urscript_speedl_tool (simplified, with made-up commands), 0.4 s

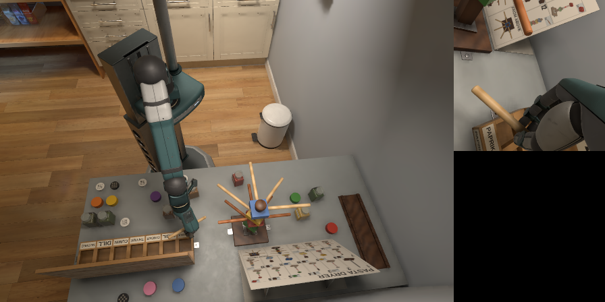R -126 973 228, -27 96 -3, 57 14 -81, 7, tips 16 37 124, 21 59 125, 4 58 125. Base. Camera 1115, 3 86 51, 100 -3 0

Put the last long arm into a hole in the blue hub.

speedl(in_tool([0.029, -0.017, -0.066, 0.10, -0.31, -0.62]), a=5)
rq_move(255)
set_thumb([0.000, 0.000, 0.000])
set_index([0.000, 0.000, 0.000])
set_middle([0.000, 0.000, 0.000])
set_base([0.000, 0.000, 0.000])
